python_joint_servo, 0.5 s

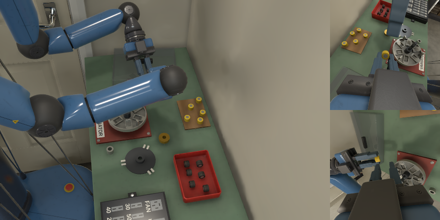R joints -31 32 65 42 -95 8, 472 193 142, -34 58 -74, 34 -66 -67, 25. L joints 36 -3 103 54 -100 -85, 443 258 113, 41 -69 -60, -86 -51 0, 19. Torso joints 777. Base. Camera 603 -538 908, -7 64 -76, 99 16 3
right.servo_j([-0.540, 0.565, 1.134, 0.739, -1.661, 0.136])
right.gripper.move(0.025)
left.servo_j([0.624, -0.057, 1.804, 0.949, -1.748, -1.484])
left.gripper.move(0.019)
torso.move(0.777)
base.move(0.000, 0.000, 0.000)

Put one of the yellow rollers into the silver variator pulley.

right.servo_j([-0.581, 0.595, 1.050, 0.784, -1.586, 0.091])
left.servo_j([0.625, -0.056, 1.803, 0.950, -1.749, -1.484])
left.gripper.move(0.000)
